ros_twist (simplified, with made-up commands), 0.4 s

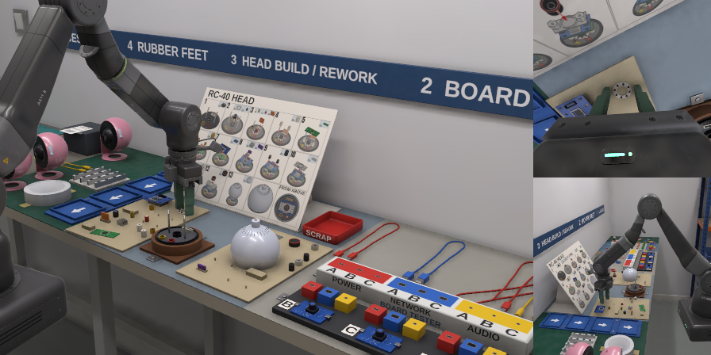R 570 -129 18, 0 0 -100, -49 -87 0, 44. Base. Camera -630 -959 596, 84 43 -33, 45 -89 1

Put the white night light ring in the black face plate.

twist: {linear: {x: 0.000, y: 0.000, z: 0.006}, angular: {x: 0.00, y: 0.00, z: 0.00}}
gripper: {position: 0.029}
cmd_vel: {linear: {x: 0.000, y: 0.000}, angular: {z: 0.000}}
